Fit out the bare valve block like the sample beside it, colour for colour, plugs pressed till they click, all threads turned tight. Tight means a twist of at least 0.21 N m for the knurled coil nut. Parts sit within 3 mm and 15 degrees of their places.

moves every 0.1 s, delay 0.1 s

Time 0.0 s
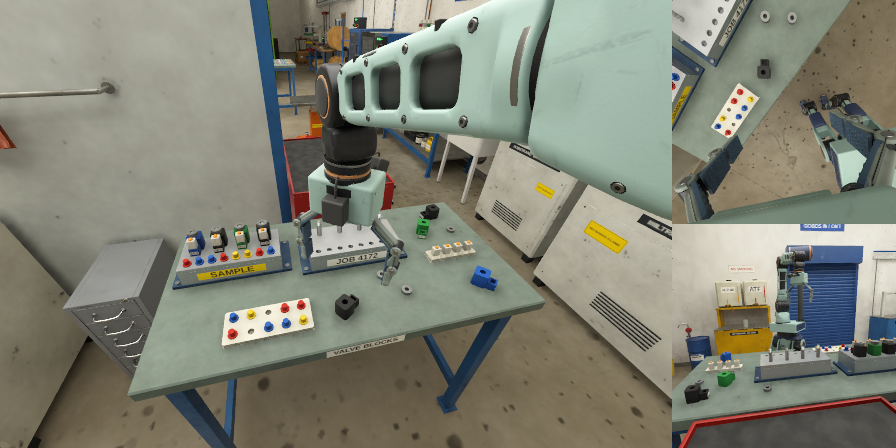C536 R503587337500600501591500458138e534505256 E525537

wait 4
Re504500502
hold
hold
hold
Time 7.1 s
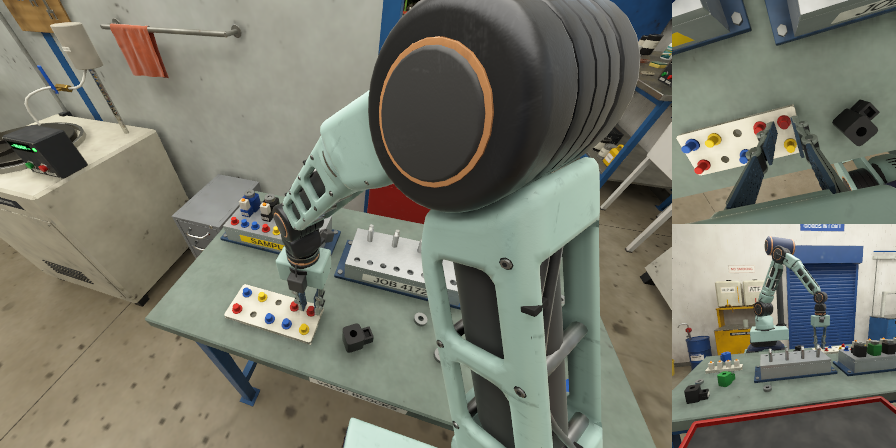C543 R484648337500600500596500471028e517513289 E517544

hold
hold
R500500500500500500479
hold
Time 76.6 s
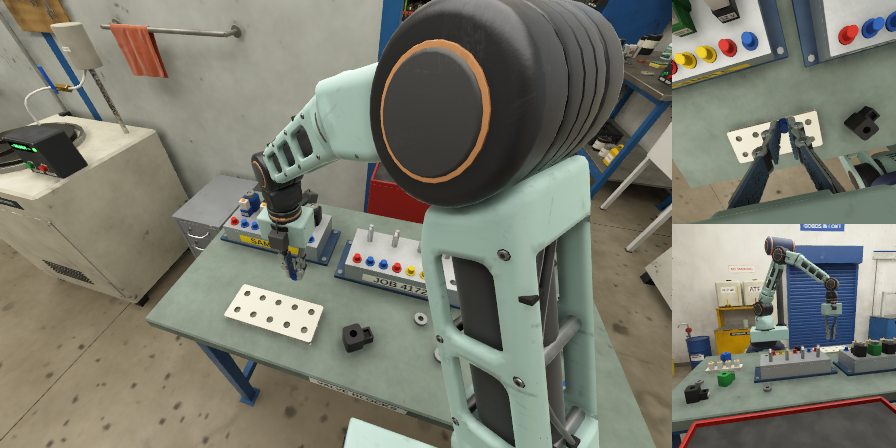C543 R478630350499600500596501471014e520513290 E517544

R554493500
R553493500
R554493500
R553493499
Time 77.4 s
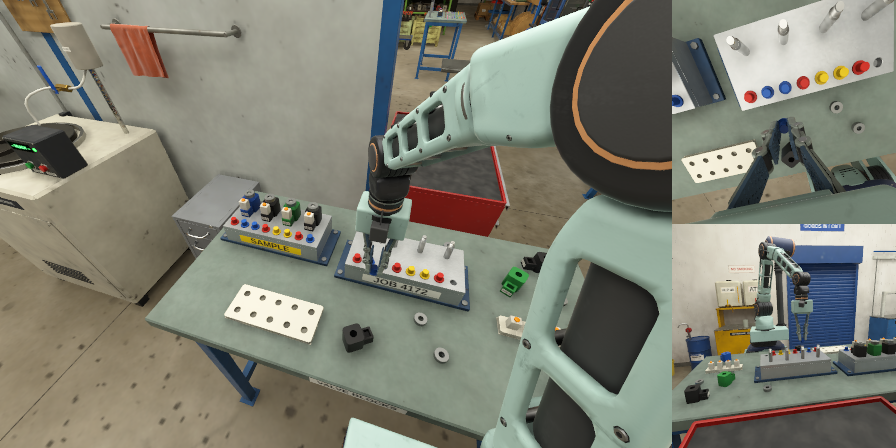C543 R525625349500600500596500471014e536506278 E517544

R554493500
R554493500
R552493499
R548494499
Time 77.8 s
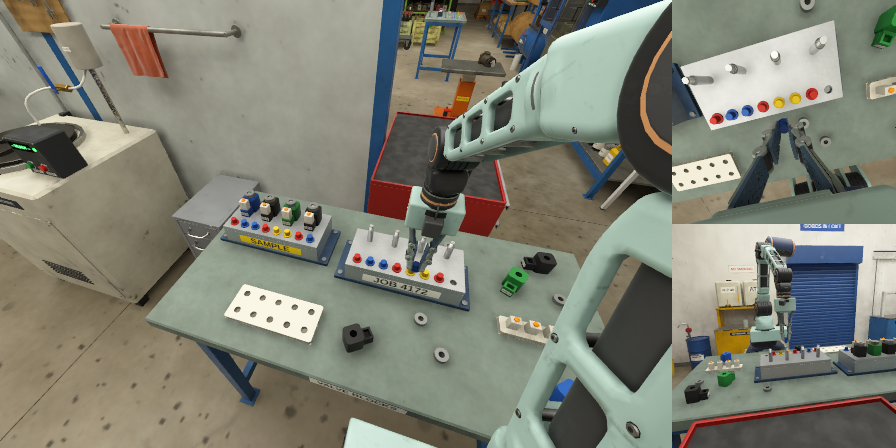C543 R548622349500600500596500471014e541505275 E517544

R542497499
R536503500
R528510500
R517519500
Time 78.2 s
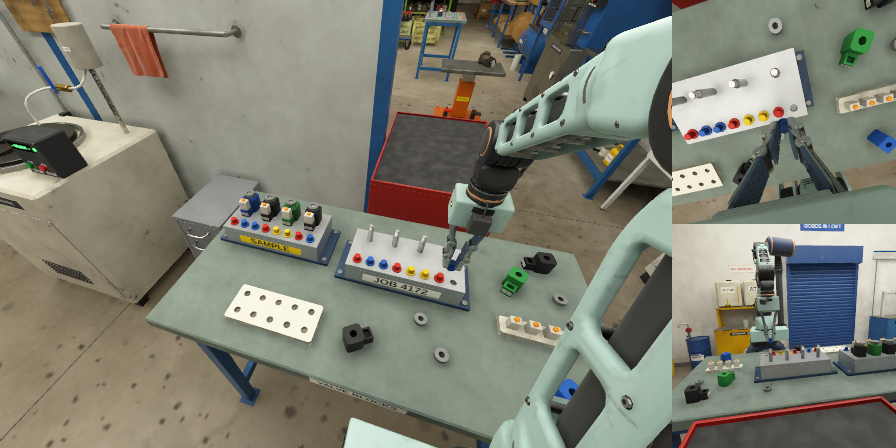C543 R567621348500600500596500471014e545506277 E517544

R508525500
R502521501
R500514500
hold
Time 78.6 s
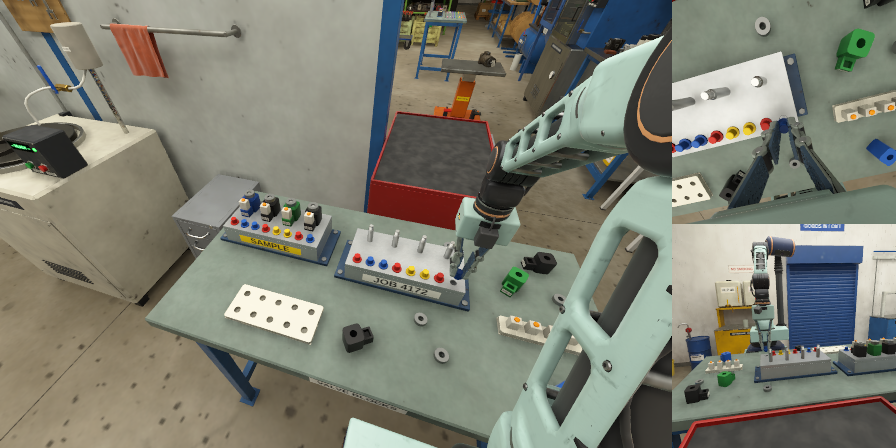C543 R572629348500600500596500471014e548508282 E517544

hold
R499500500
hold
R500500500
hold
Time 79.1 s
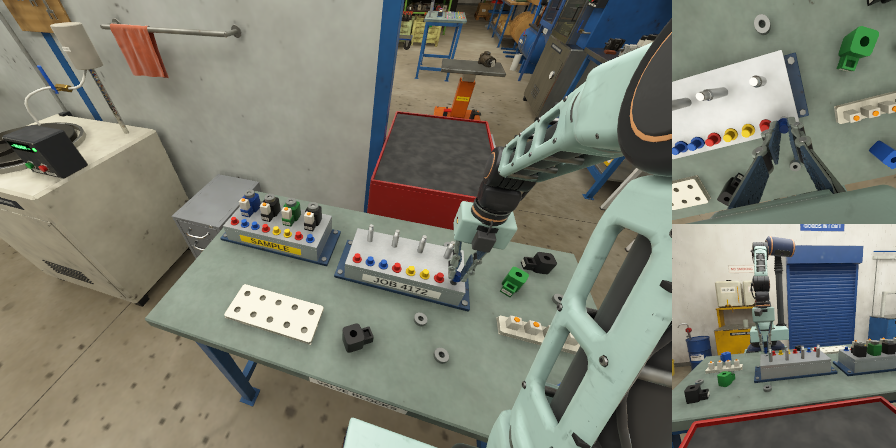C543 R572631348501600500596499471014e548508283 E517544

hold
R500505500
R499510501
R499513501
R500514500
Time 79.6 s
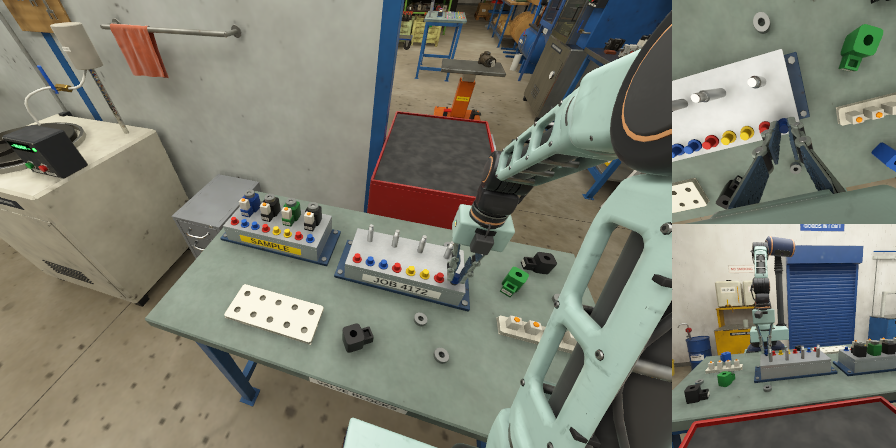C543 R572634349501600500596500471014e548509284 E517544

R500514500
R500515500
R500509500
R500505500
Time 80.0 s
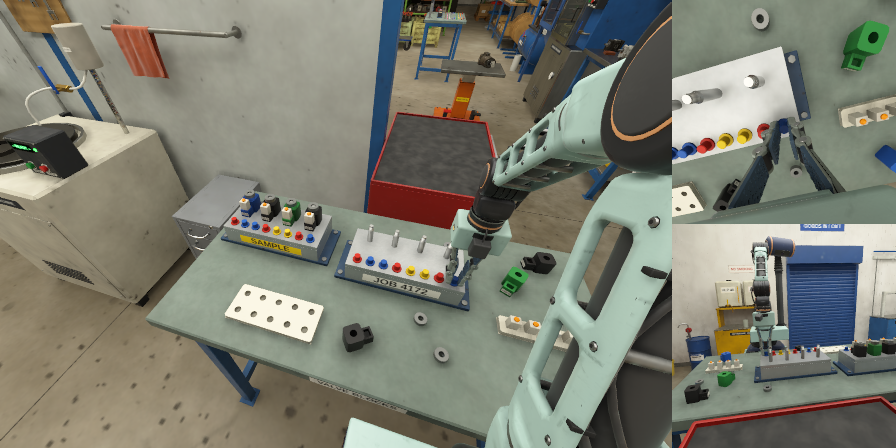C543 R572636349501600500596499471014e549510287 E517544

R500502500
R500499500
R500498501
hold
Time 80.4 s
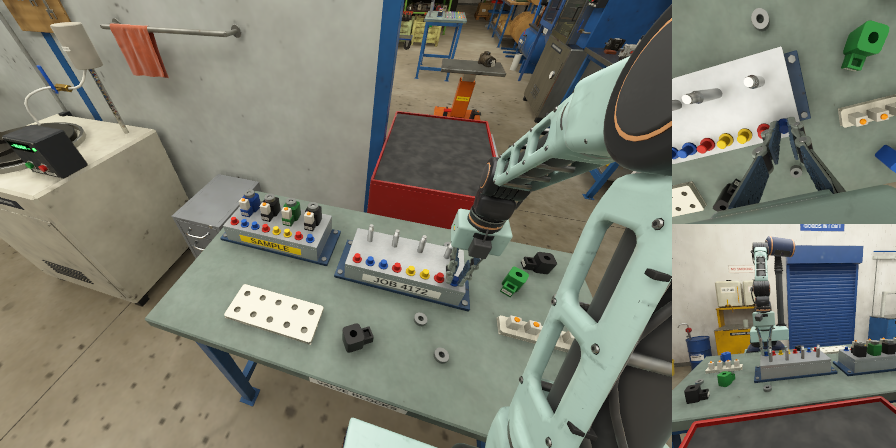C543 R572636348501600500596499471014e549509285 E517544

hold
R500500500
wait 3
R500500500500500500510
hold
hold
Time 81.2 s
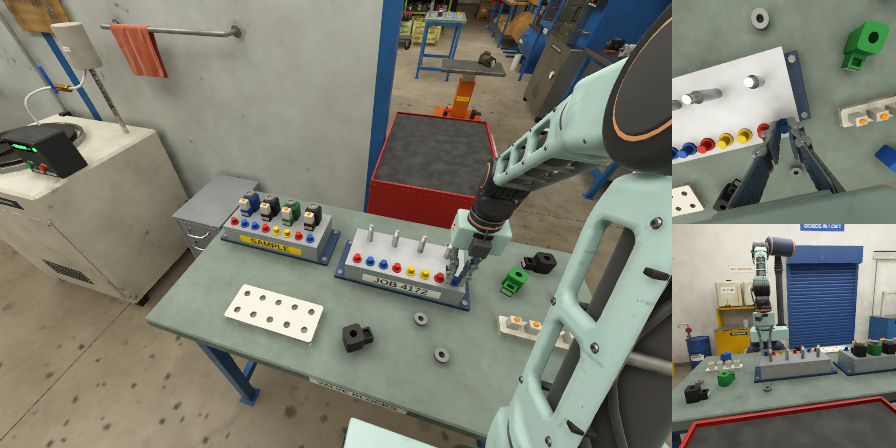C543 R572636348501600500596499471015e549510286 E517544

hold
R499497500
R499491500
R500483500
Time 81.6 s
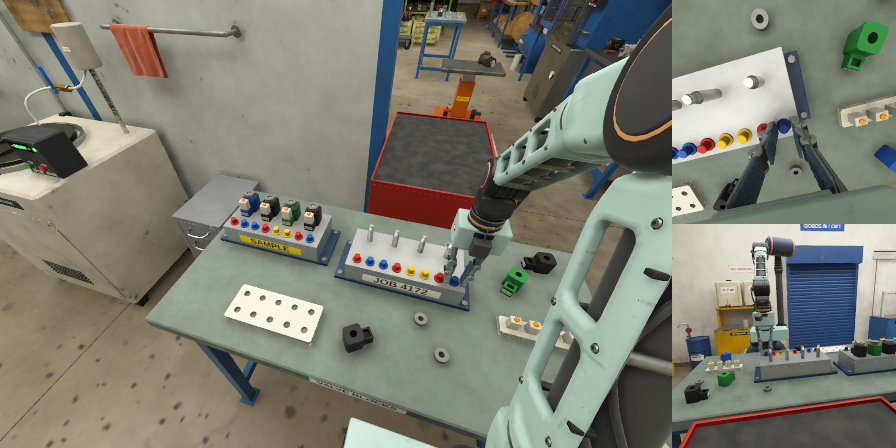C543 R572635348501600500596499471025e549509285 E517544

R501477499500499501500
R503478496500497501535
R508485489500495500500
R514492482500492500500
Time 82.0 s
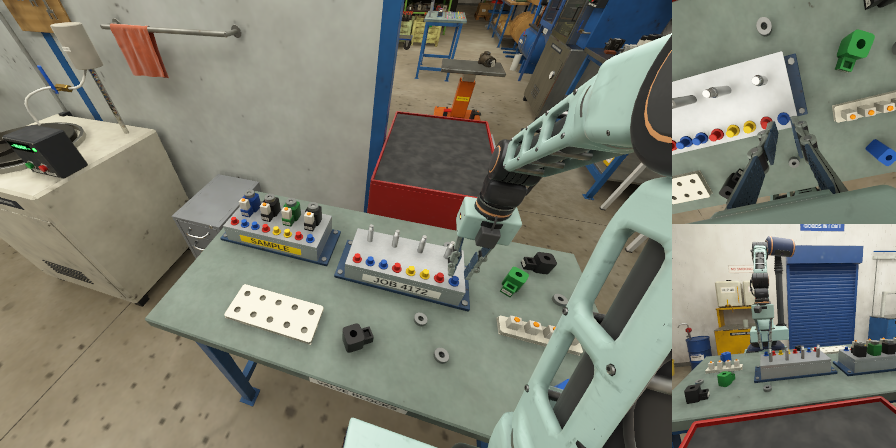C543 R572627348500600500596500473027e548507280 E517544

R520500474500489500500
R524505467499487500500
R528507461499485500500
R530507459500485500500
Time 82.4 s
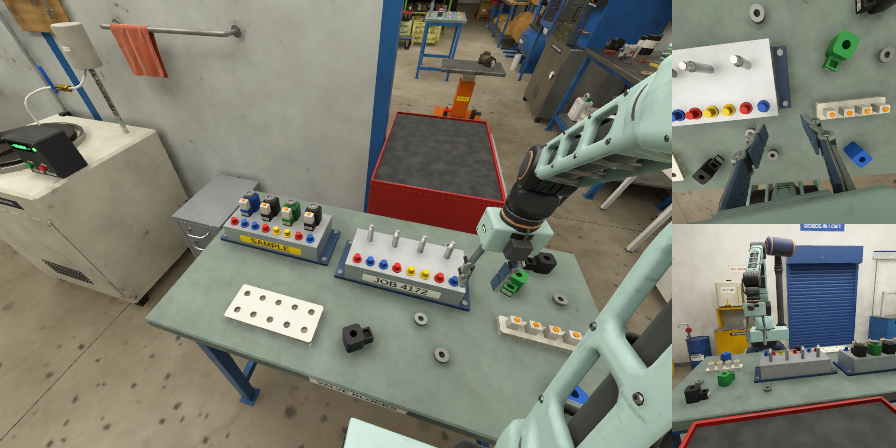C543 R580626337500600500599500488060e549505273 E517544

R531507458500486500500
R530507459500486500500
R531507459499485500500
R531507458499485500500
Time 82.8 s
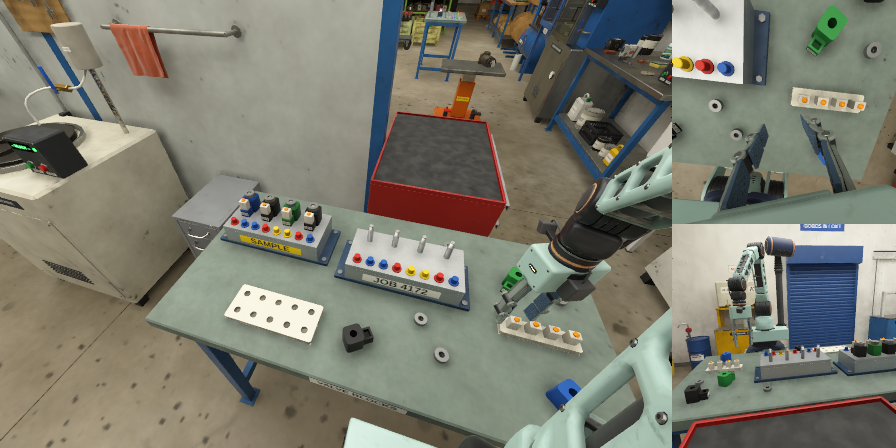C543 R593629319500600501600500510060e550504266 E517544

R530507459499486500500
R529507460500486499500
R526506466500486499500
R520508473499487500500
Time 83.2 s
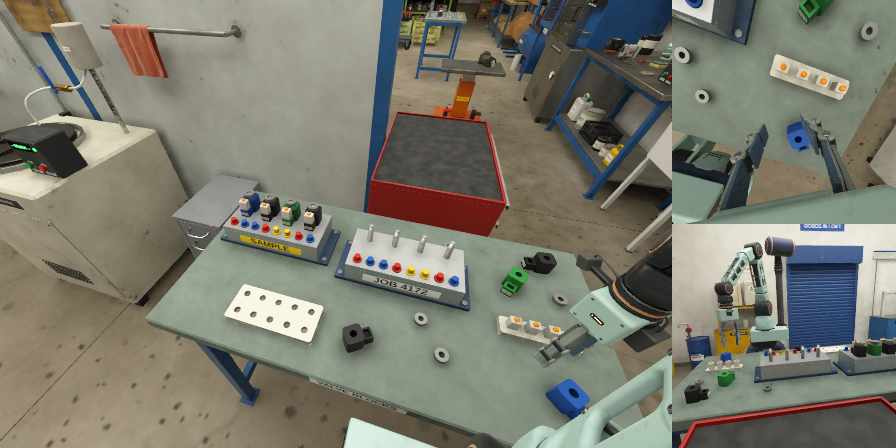C543 R606632301499600501595500531060e553504263 E517544

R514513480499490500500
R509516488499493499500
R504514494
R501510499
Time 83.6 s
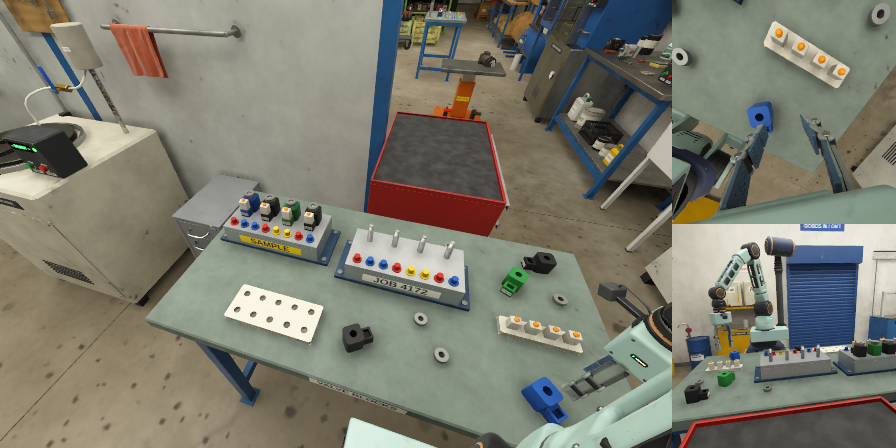C543 R612637292499600500589501545060e558505264 E517544

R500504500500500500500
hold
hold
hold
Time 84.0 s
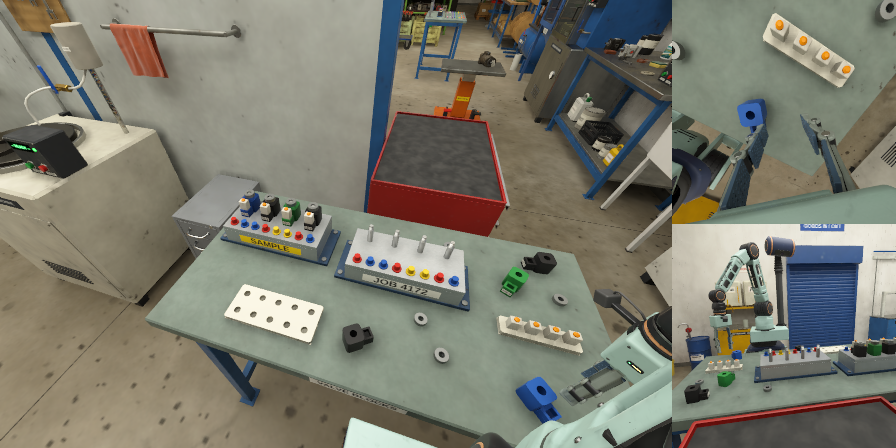C543 R613640291499600500589501546060e560505266 E517544

hold
R499495500500501500500
R496489500500502500500
R489487500500503500500
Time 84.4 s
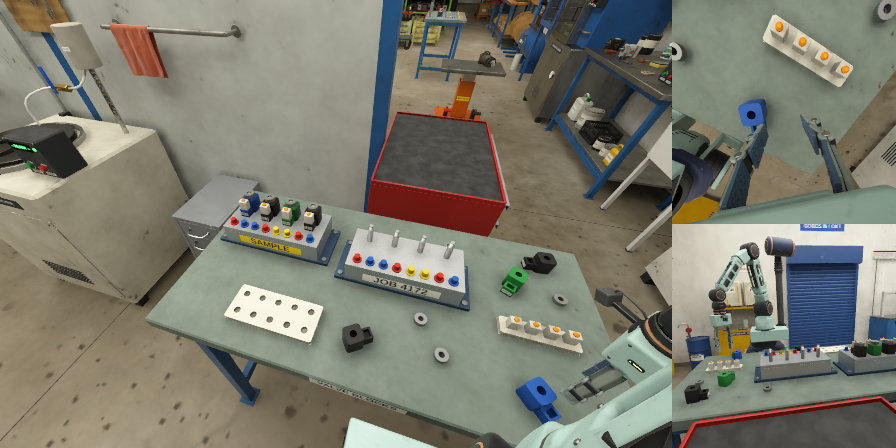C543 R612638291500600500589500545060e559505265 E517544

R480490500500505500500
R474495500500505500500
R473499500500505500500
R477507500500505500500
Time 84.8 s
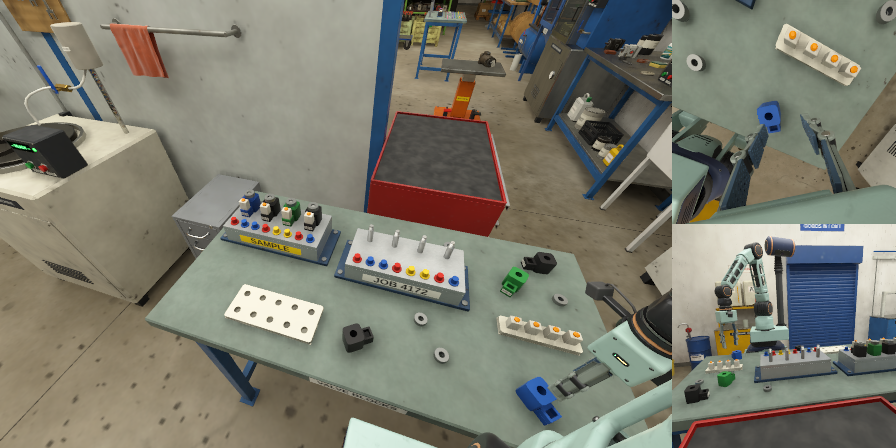C543 R605635291500600500592500540060e552503260 E517544

R484513500500504500500
R491514500
R497510500500501500500
R500505500
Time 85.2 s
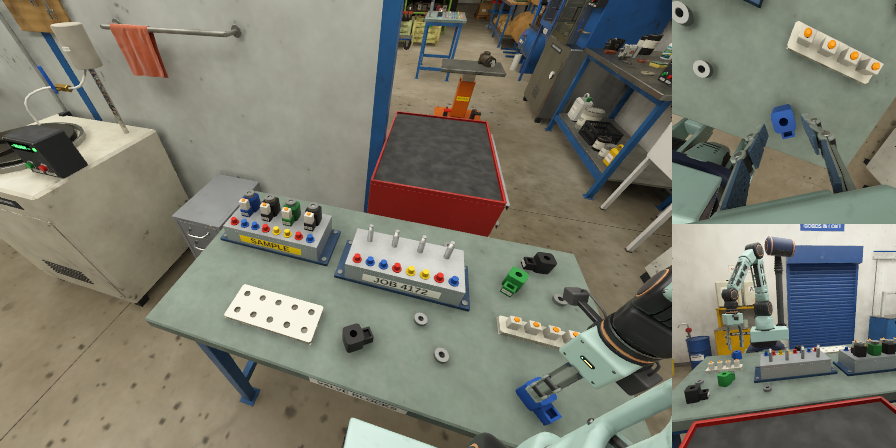C543 R597639291501600500594500535060e550503259 E517544

R500502500
hold
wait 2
R500504499
R499508499
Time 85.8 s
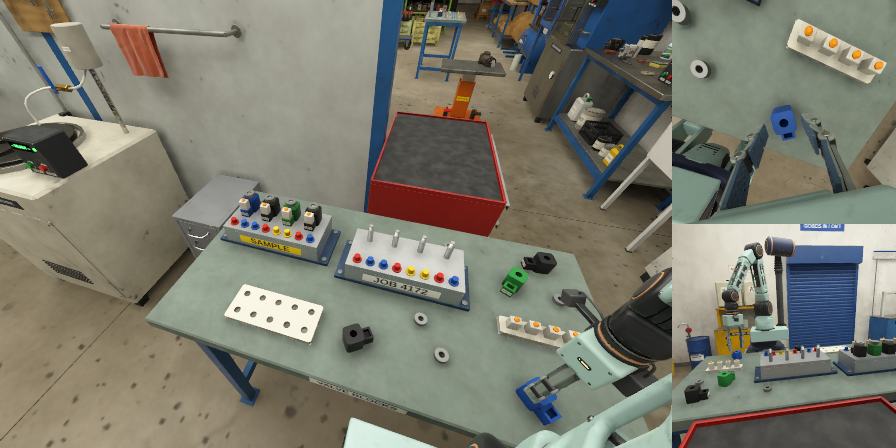C543 R597640291501600500594499535060e551503260 E517544

R499511499
R500513500
R500511500
R500508500
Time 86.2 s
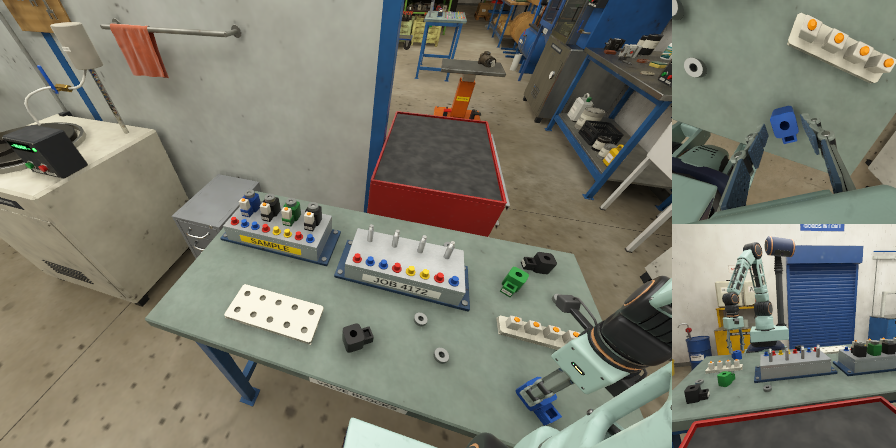C543 R597645291500600500594500534060e554504263 E517544

hold
hold
hold
R500500500500500500471
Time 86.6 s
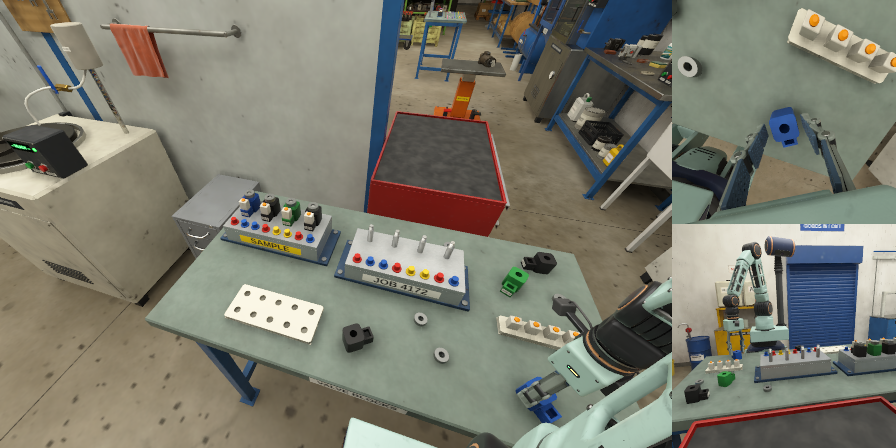C543 R597647291501600500594500534060e556504265 E517544

hold
hold
hold
hold
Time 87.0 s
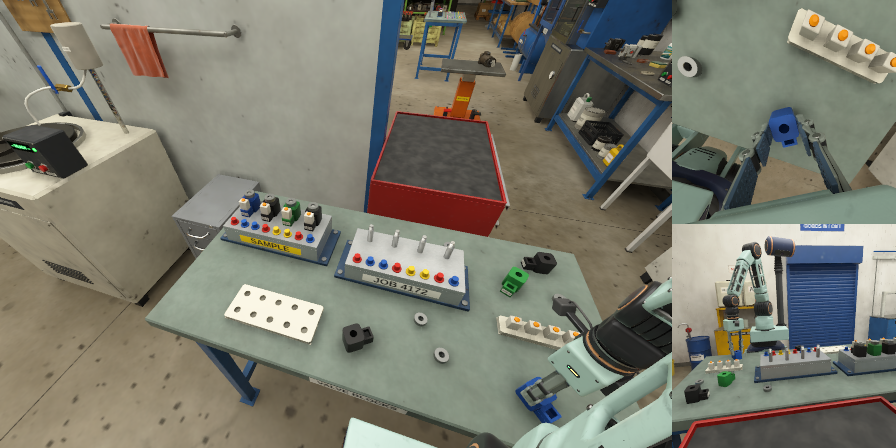C543 R597647291501600500594499534042e556504265 E517544

hold
R500497500
R500490500
R498479503
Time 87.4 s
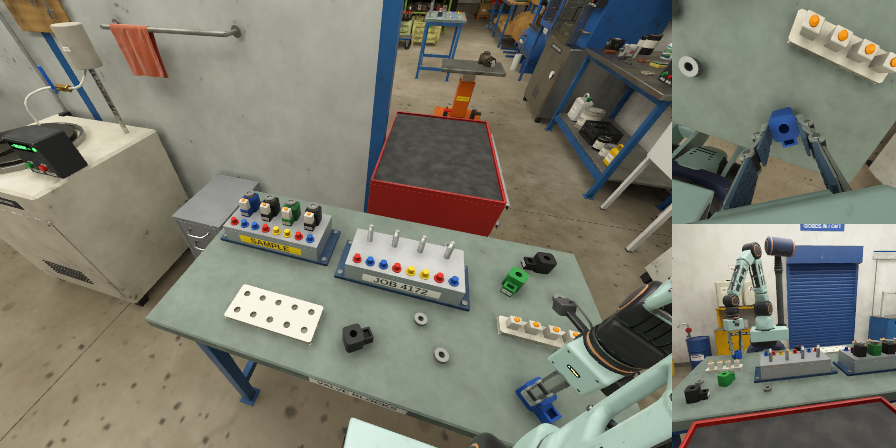C543 R597646291500600500594500534041e555504264 E517544

R494469507500501500500
R488467514500503500500
R481472524500504501500
R475480532500505501500
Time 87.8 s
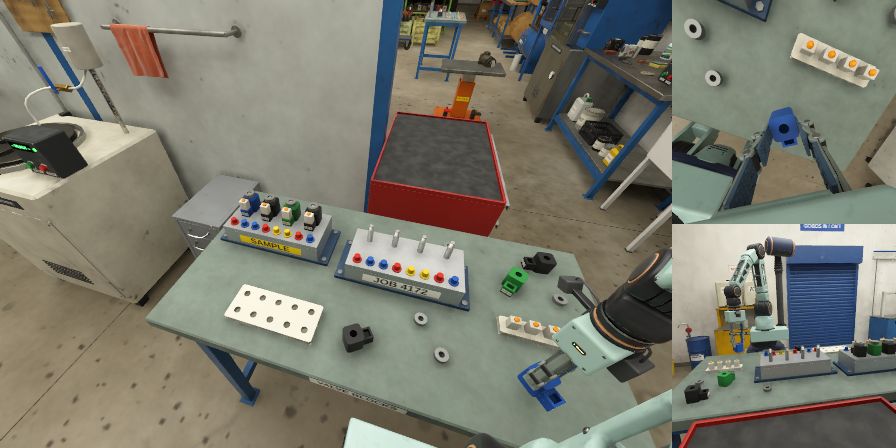C543 R593634295501600500595499532041e547502256 E517544

R471484537500506500500
R468485539500507500500
R467485540501508501500
R468486539501508501500
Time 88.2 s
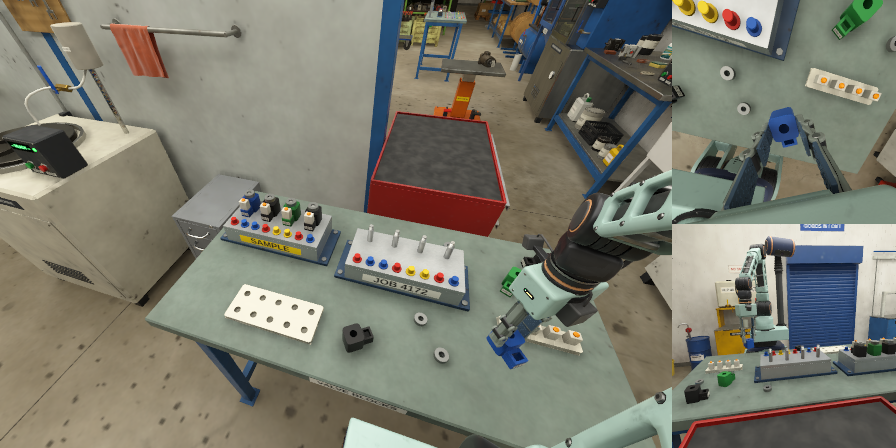C543 R581626312501600499597499522041e543501255 E517544

R467486540501508501500
R467486540500508501500
R468486539500508501500
R468486539501508500500
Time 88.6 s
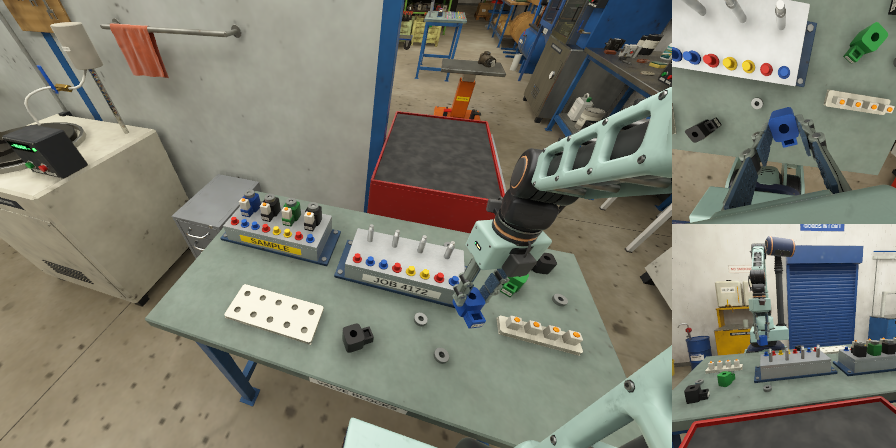C543 R567620329500600499599500510041e543502260 E517544

R467485540501508500500
R468485540501508500500
R469486539501507500500
R468486540501508501500
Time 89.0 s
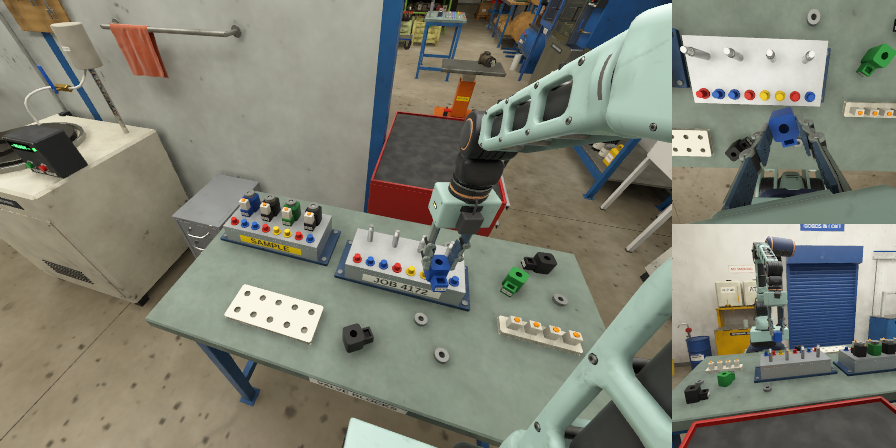C543 R553614346501600500600499498041e543503268 E517544

R468486539500508501500
R468486539500507500500
R469486539501508500500
R469486538501508500500
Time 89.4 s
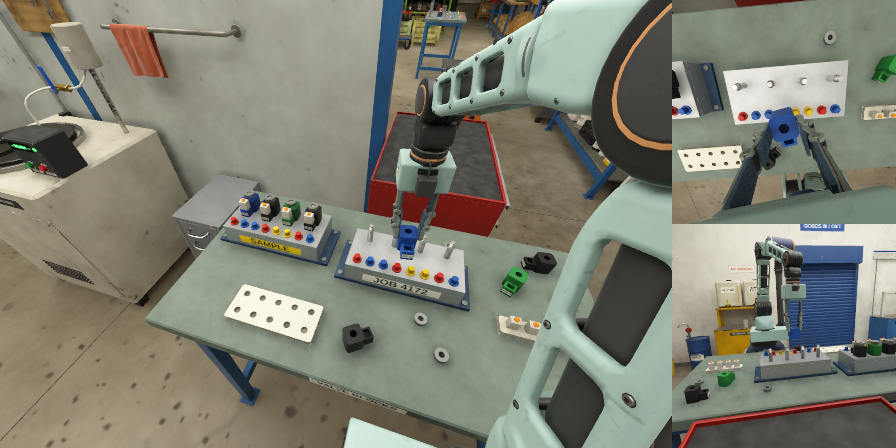C543 R539608364500600499599500486041e543507281 E517544

R472487534501507500500
R475491531501507500500
R478498527501506500500
R483508521501505501500
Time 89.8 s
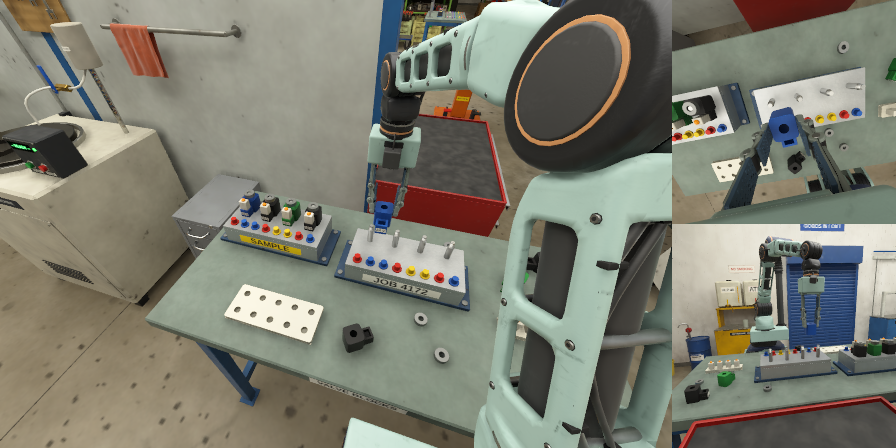C543 R527603378500600500597500475041e540513293 E517544

R489519513501503501500
R495521507
R498515502
R500508500500500500500
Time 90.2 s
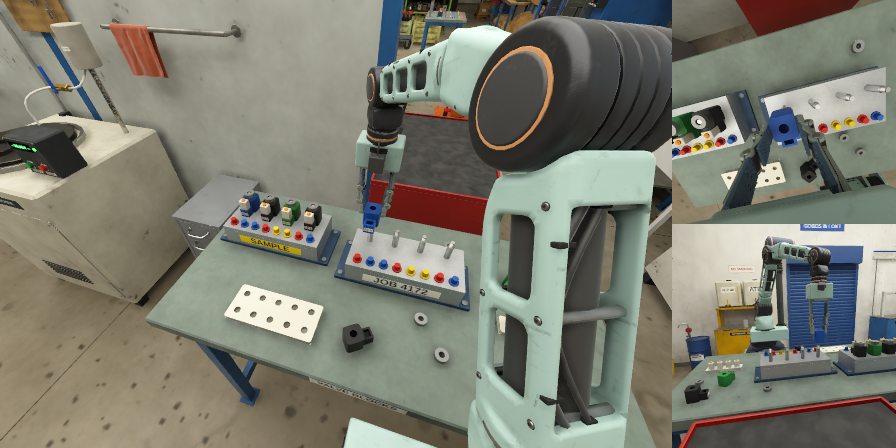C543 R523610384500600500596500471041e538517300 E517544

hold
hold
hold
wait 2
R501503500500501500500
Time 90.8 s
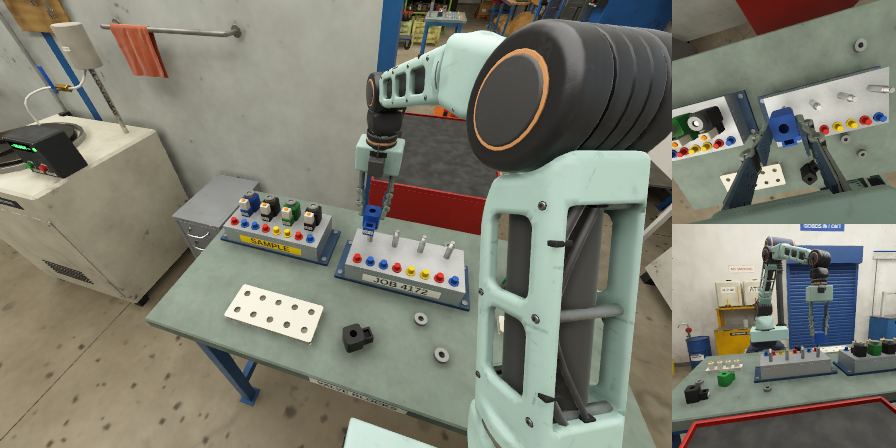C543 R523612384500600500596500471041e538518301 E517544

R502507501
R502510501
R501511500
R500511500
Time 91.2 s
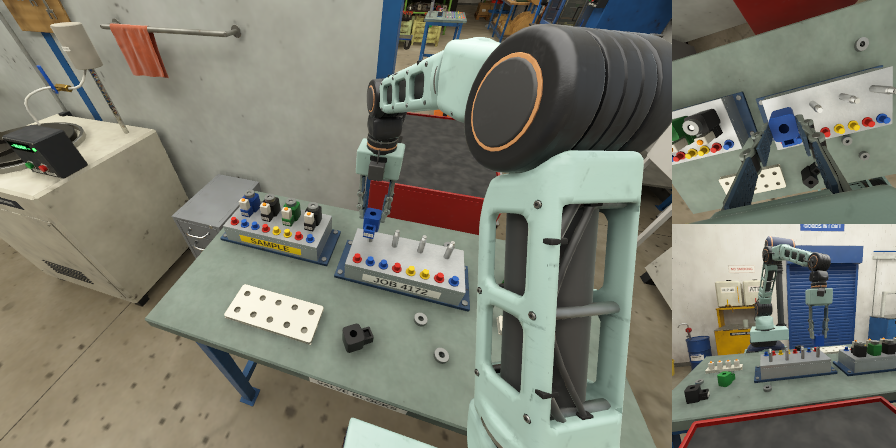C543 R524615384500600500596500471041e538518302 E517544

R500512500
R500512500
R500512500
R500511500
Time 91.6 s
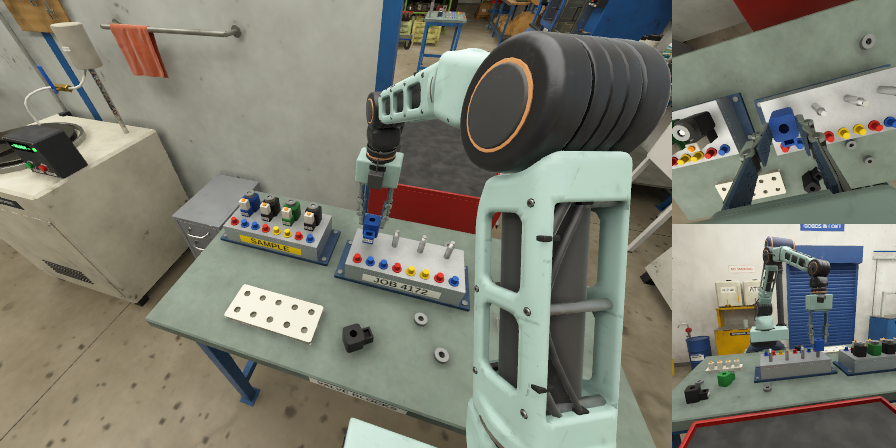C543 R524620384500600500596500471041e538520303 E517544

R500511500
R500511500
R500511500
R500510500
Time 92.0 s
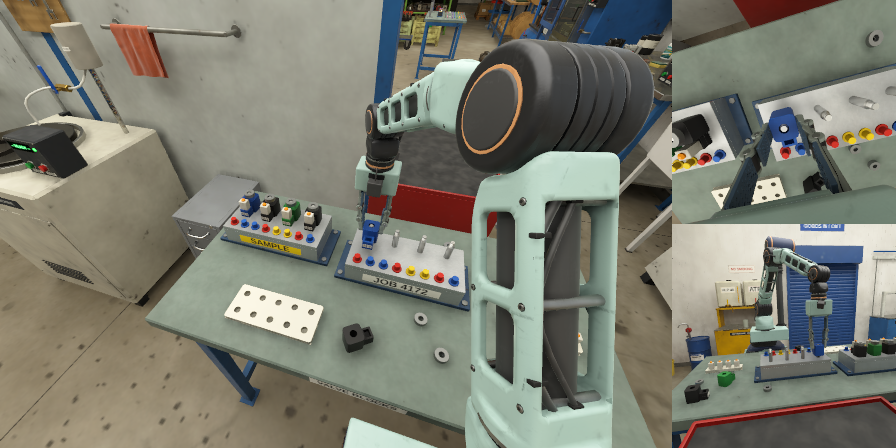C543 R523626384500600500596501471041e538521305 E517544

R500508500
R500504500
hold
hold
R500502500500500500510
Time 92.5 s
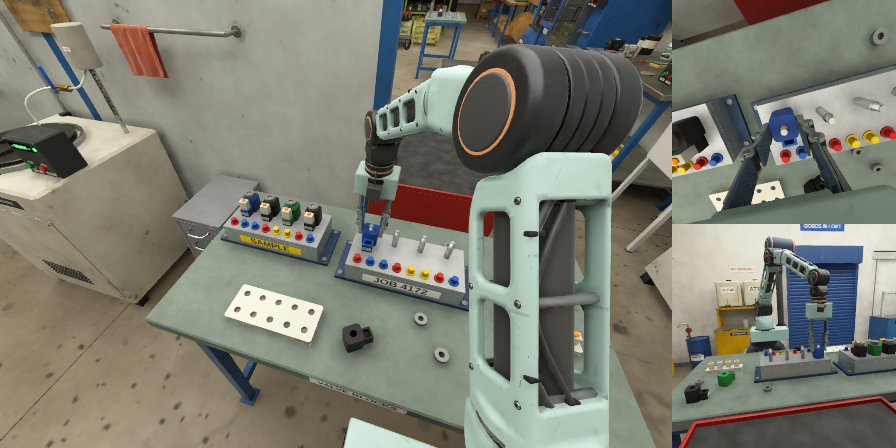C543 R523628384500600500596500471041e538522306 E517544

hold
hold
hold
R500496499
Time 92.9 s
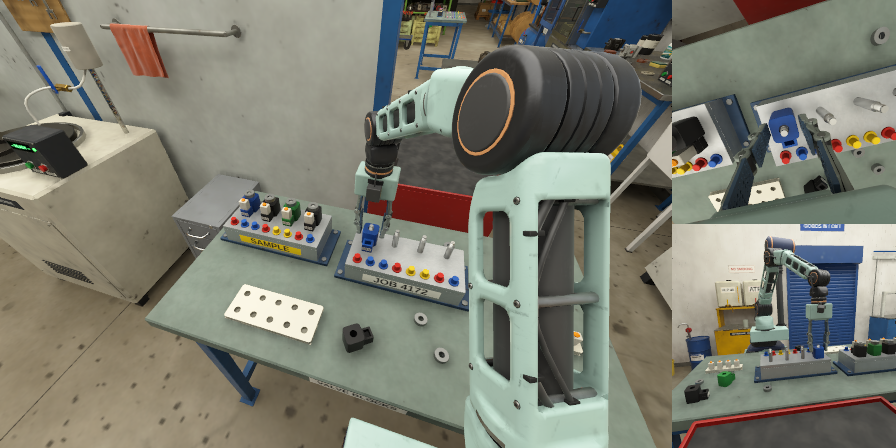C543 R523629384500600500596500471052e538522306 E517544

R500489500
R500480500
R500470500
R499467496500496500508
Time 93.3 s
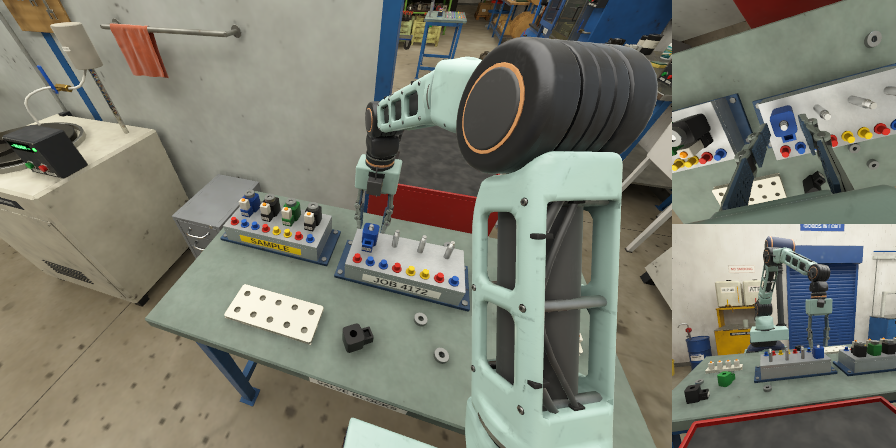C543 R523624384500600500596500471052e538521305 E517544

R498468490500489500500
R496479481500480500500
R495493473499470500500
R493504466499463500500
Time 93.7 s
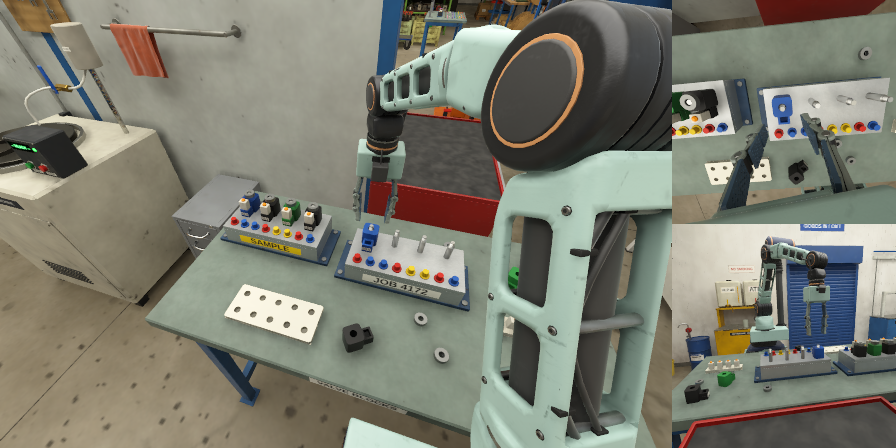C543 R522612378500600501600500493060e538515298 E517544

R491511459500460500500
R490514453500459500500
R489516450499458500500
R489516450499458500500
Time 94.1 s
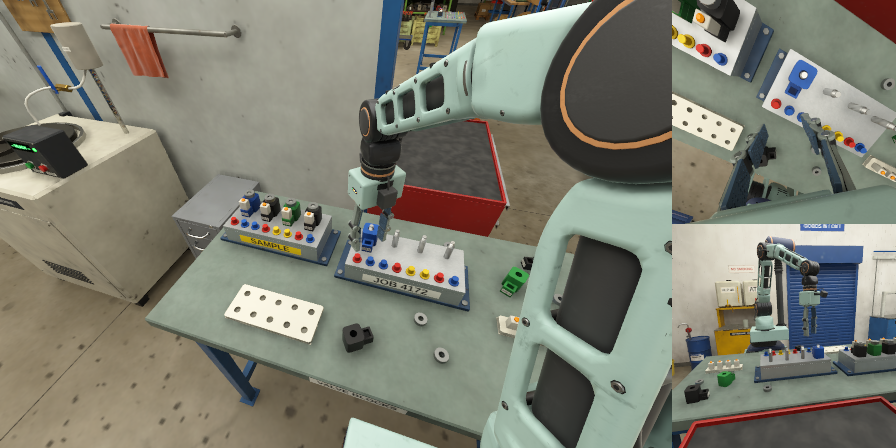C543 R518617360500600501586499551060e540509286 E517544

R489516451499459501500
R489516449499458501500
R489515450500458500500
R489517455500459500500
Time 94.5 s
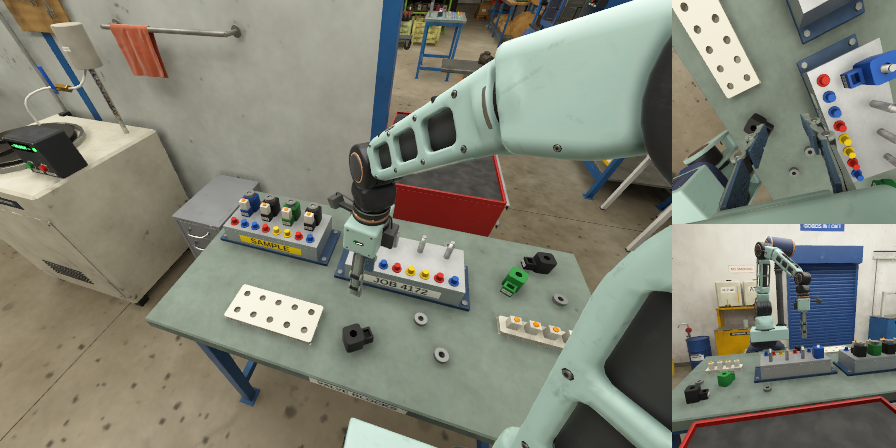C543 R514623340500600501546500589060e539504272 E517544

R490521458499459500500
R493525469499464500500
R496528482499473500500
R498526491499482500500
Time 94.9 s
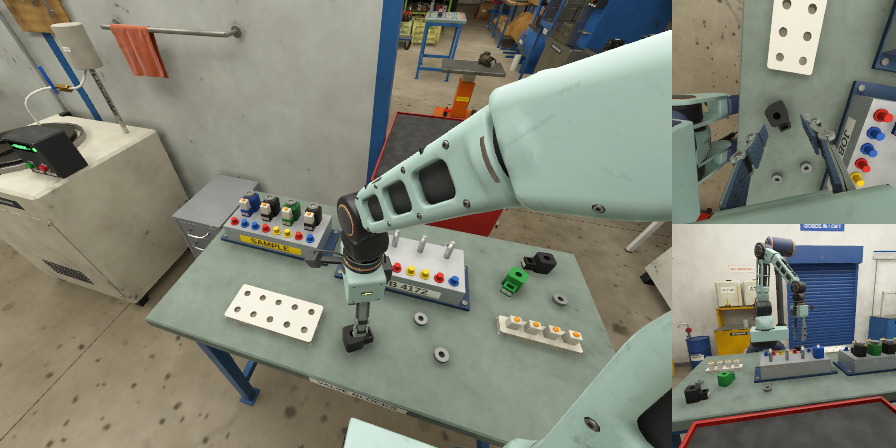C543 R510634322500600501483499599060e537503265 E517544

R499517497500492501500
R500509499500498501500
hold
hold
